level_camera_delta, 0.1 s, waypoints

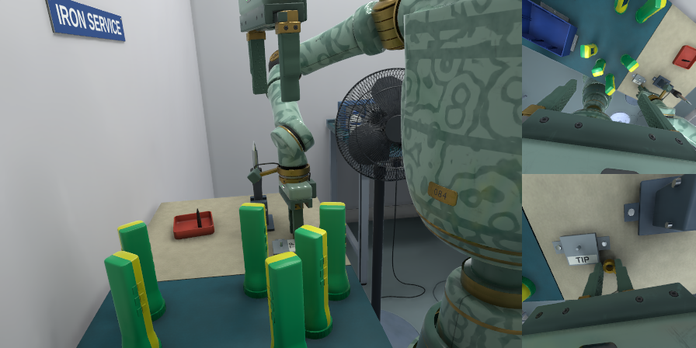R 51 377 732, -1 100 -3, -17 3 99, 22. L 13 41 483, 0 100 0, -29 0 96, 110. Base. Camera 400, -2 31 95, 100 7 0

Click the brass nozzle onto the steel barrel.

R499508505503501499478 L499500501500500500500 B500500500
